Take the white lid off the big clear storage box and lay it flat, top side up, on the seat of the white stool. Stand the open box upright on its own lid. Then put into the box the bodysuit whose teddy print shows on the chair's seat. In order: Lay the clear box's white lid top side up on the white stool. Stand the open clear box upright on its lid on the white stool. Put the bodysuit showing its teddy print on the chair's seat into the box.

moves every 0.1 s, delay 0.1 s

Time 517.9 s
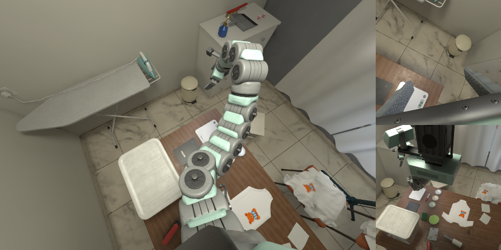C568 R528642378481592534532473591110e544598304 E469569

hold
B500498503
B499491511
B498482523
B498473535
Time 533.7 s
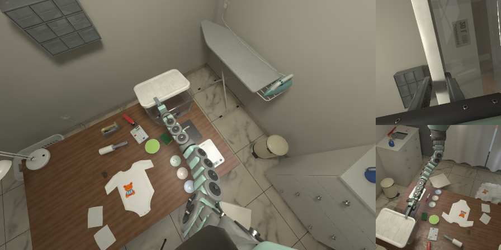C568 R440693375449523583512597481030e509664270 E469569

hold
hold
hold
R500500499501500501500
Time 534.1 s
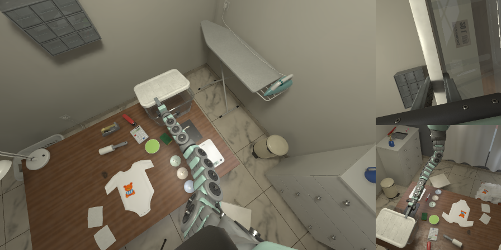C568 R440693375449522583512597481023e509664270 E469569

R499496500503500502500
R500495500504500503500
R498488502507500504500
R498485502508500504500
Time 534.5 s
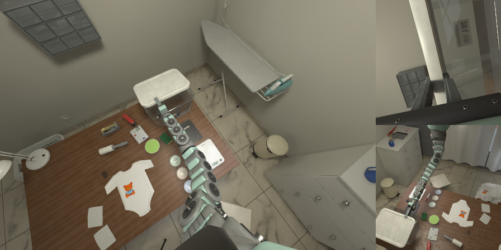C568 R440693375448519583510598483023e506668267 E469569

R498479505509501504500
R500477503511501505500
R500470500513500508500
R504465497513500508500
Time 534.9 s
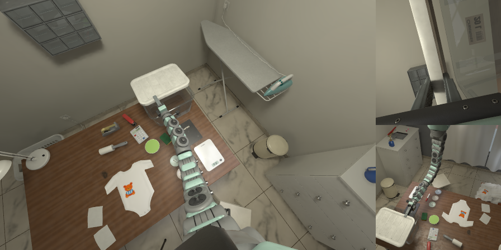C569 R439687376447506585503600495023e496673262 E469569

R506467492511501506500
R507472487509501505500
R507473487508500504500
R507481490506499503500
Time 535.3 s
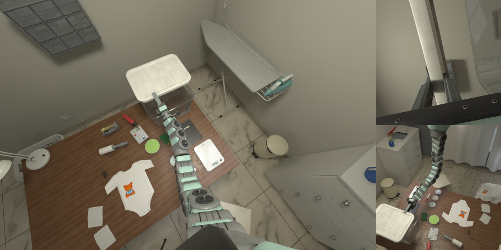C569 R441673373449488585493599510023e492673257 E469569

R504488493504499502500
R502493497
hold
R500498500502500500500
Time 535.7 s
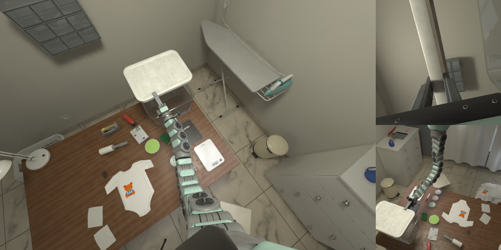C569 R443667370448482584490598515023e494674254 E469569

hold
R500499500502500500500
hold
R500499501502500500500
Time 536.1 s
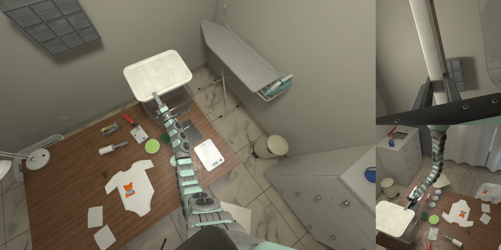C569 R443667370448482584490598515023e494674254 E469569

hold
hold
hold
B496500500
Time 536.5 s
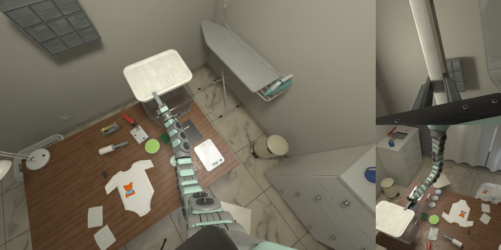C569 R443667370448481584490598516023e493674255 E469569

R500498500502500500500 B490501500
B485501500
B480502500
B475502500
